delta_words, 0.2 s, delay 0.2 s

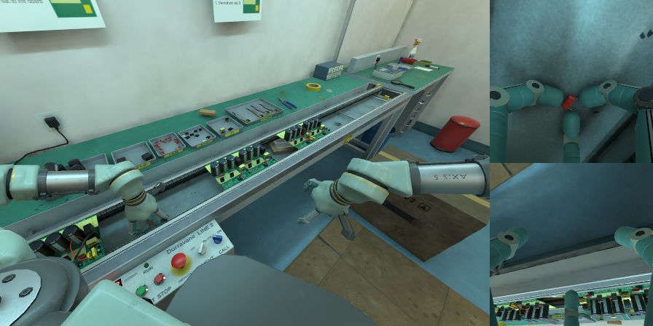R 219 475 331, -8 92 38, -95 -19 25, 100, tips 0 -58 147, 50 29 147, -50 29 147. L -315 603 338, 0 100 0, 100 0 4, 21, tips 0 18 132, 16 -9 132, -16 -9 132. Base. Head 22 42. Camera 602, 1 67 74, 100 -2 0

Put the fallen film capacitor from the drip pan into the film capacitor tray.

R right 0 open 1t500500500i500499500m500500500 L down 1 tipaway 0 close 14t500494500i494503500m505503500 B500500500 E500500
